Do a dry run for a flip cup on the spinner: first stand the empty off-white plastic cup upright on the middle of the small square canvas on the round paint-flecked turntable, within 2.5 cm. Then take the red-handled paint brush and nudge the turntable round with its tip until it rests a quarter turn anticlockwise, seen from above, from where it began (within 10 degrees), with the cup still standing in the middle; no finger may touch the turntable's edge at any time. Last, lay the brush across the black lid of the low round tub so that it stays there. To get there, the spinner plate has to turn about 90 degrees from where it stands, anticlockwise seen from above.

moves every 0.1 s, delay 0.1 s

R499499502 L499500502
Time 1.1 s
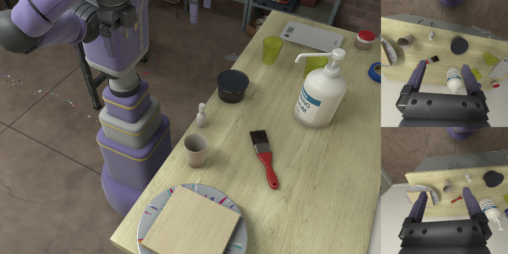C551 R462616402500600500543500590068e416596387 L507618436500600500543500590068e503582492

R504502500499500498500 L501496505500499500500
R511507496498500496500 L503491509500498500500
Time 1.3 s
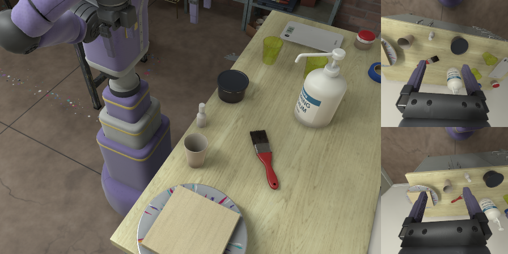C551 R462616402500600500543500590068e416596387 L507618437500600500543500590068e503582492

R520514491496500492500e509511493 L505485515500496500500
R530519487494500488500e510515491 L508480521500494500500
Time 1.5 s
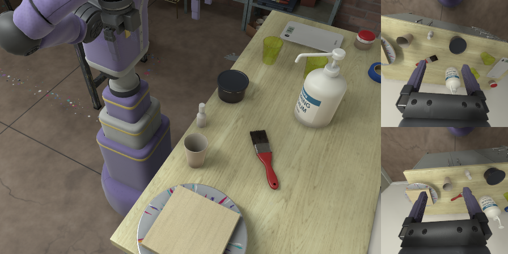C551 R466619400504600498543500590068e416597387 L508615439500600500541500591068e503582493

R536523484493500486500 L509477523500493500500
R540526482492500485500 L509477522500493500500
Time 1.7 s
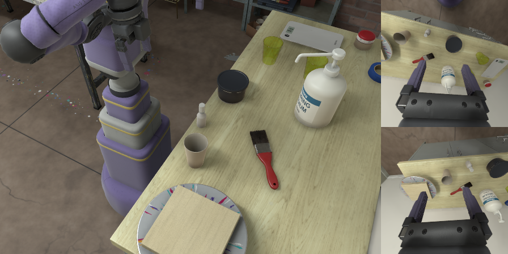C551 R473624397514599494543500590068e418600385 L510610443500600500536500593068e503580496

R539525482493500484500 L507482518500494500500
R535522484493500485500 L504488513500496500500
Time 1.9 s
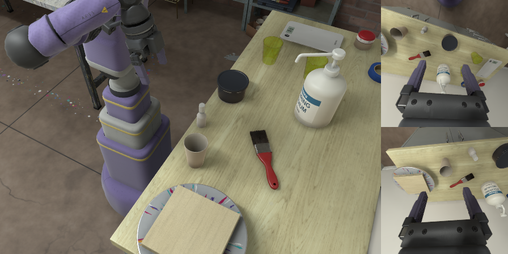C551 R483630392525596488543500590068e420603383 L513605448500600500531500595068e503579499

R527517488494500489500 L501493508500498500500
R518511492496500492500 L500497505
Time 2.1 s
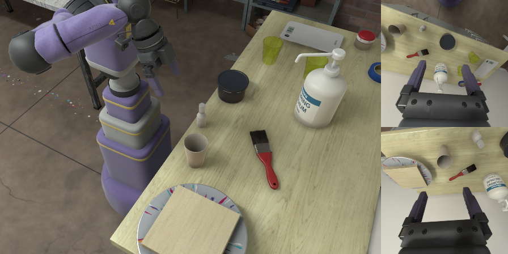C551 R490635389534593483543500590068e421605382 L513603450500600500529500596068e502578500

R510505496498500495500
hold
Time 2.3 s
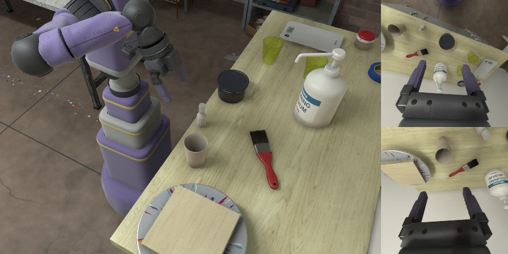C551 R493637387538591481543500590068e422606382 L514603450500600500529500596068e502578501

R500499501
hold
hold
